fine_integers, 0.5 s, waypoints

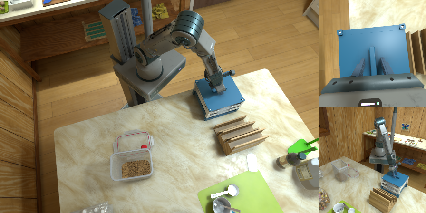R 438 200 165, 20 34 -92, 86 -51 0, 46. Base. Camera 595 -475 1196, -30 31 -90, 75 67 -2
43787,19960,16542,-25123,-14299,-5182,4636,0,0,0

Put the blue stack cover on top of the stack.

41472,16548,25542,-25091,-14285,-5125,4636,-2,0,4
